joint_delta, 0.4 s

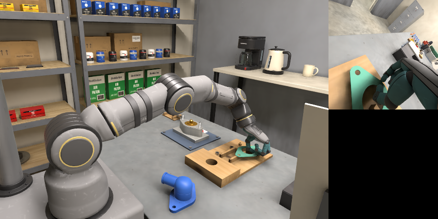R joints 8 68 20 44 122 -73 -84, 644 -102 843, -3 1 -100, 21 -98 -1, 4, tips 15 26 91, 16 48 92, 6 37 59. Torso joints 513. Base. Camera -52 -458 1266, 58 74 -34, 79 -61 2

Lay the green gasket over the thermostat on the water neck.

R502478508497504479483496t500504499i501496498m500500497
